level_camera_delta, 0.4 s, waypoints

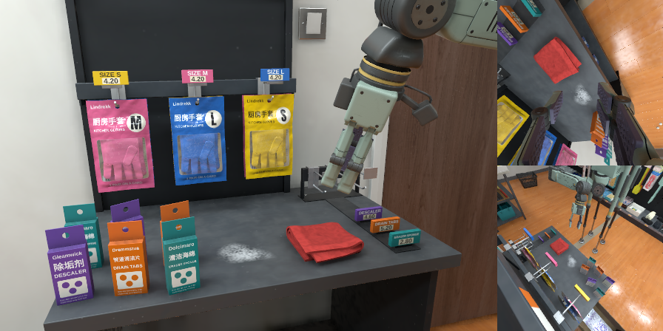R 145 149 520, -21 92 32, -36 23 -90, 50. Base. Camera 1056, 0 26 97, 100 2 0

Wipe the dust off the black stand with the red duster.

R526540576501545525500
